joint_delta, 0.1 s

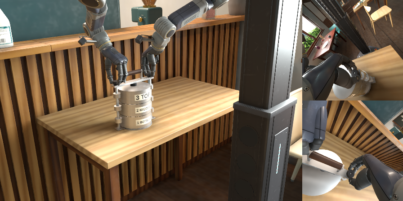R joints 27 68 -117 94 24 -74 106, 479 -91 215, 0 -1 -100, 97 -25 0, 16, tips 9 30 123, 26 62 125, 5 61 124, -10 43 56, -22 42 51. L joints 0 75 -122 28 -44 91 36, 490 82 216, 0 0 -100, 96 27 0, 17, tips 24 -30 124, 25 -64 126, 6 -59 124, -10 -43 56, -22 -42 51. Torso joints 798. Base. Camera -528 814 579, 70 -63 -34, -68 -74 -2

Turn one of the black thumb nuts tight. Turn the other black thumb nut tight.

R499500502498501500499486t504509498i498495498m499496499r500500500l500500500 L500500499501498501497486t498492498i500504499m500503499r499501500l500500500 B500500500
